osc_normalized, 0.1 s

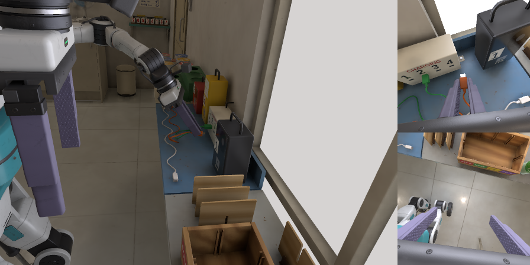R 301 -360 278, 0 0 -100, 0 -100 0, 128. L 605 86 83, 55 -16 -82, -29 -96 0, 17. Base. Camera 378 -673 488, 26 85 -46, 96 -25 8

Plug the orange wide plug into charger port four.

[0.000, 0.000, 0.000, 0.000, 0.000, 0.000, -1.00, 0.062, 0.019, -0.051, 0.001, -0.005, 0.081, 1.00, 0.000, 0.000, 0.000]
